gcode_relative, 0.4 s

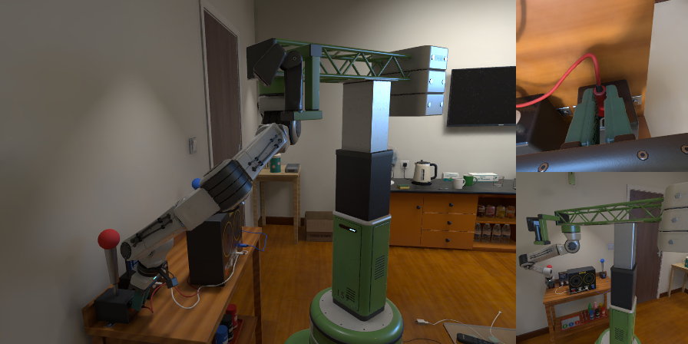R 799 -117 810, 26 -26 -93, 71 71 0, 12. Base. Camera 940 788 1376, -54 -82 -20, -83 55 -3

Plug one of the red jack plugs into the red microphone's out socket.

G91 G1 X-9.0 Y9.9 Z0.0 A1.4 B1.4 C0.1 S30.5
M100 (base) 0.5 -0.4 -0.1
